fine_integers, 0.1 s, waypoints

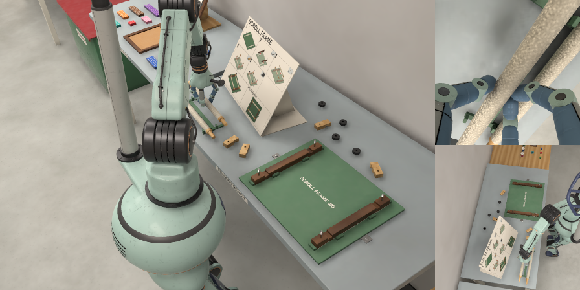R 303 423 59, 0 1 -100, -100 6 0, 15, tips 0 -23 146, 7 9 142, -9 9 142. Base. Camera -274 -829 1047, 33 67 -66, 86 -51 -10
30254,42319,5864,-21438,22860,30,1532,0,-2285,14640,681,938,14220,-853,919,14230,0,0,0

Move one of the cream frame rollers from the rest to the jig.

28237,36780,11724,-18106,25558,17,0,0,-817,14027,281,38,13820,-409,258,13871,-9,13,-1
